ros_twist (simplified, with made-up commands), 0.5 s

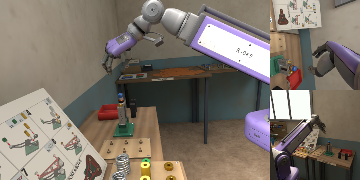R 564 -258 1096, 14 -54 -83, 97 25 0, 37, tips 15 21 122, 24 73 123, 6 74 123, -8 31 78, -18 32 71. Base. Camera 632 365 1181, -20 -94 -26, -97 23 -9

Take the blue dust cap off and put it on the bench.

twist: {linear: {x: 0.012, y: -0.073, z: -0.034}, angular: {x: -0.13, y: -0.04, z: 0.04}}
gripper: {position: 0.038}
thumb: {thumb_x: 0.000, thumb_y: 0.000, thumb_z: 0.000}
index: {index_x: 0.000, index_y: 0.000, index_z: 0.000}
middle: {middle_x: 0.000, middle_y: 0.000, middle_z: 0.000}
ring: {ring_x: 0.000, ring_y: 0.000, ring_z: 0.000}
little: {little_x: 0.000, little_y: 0.000, little_z: 0.000}
cmd_vel: {linear: {x: 0.000, y: 0.000}, angular: {z: 0.000}}
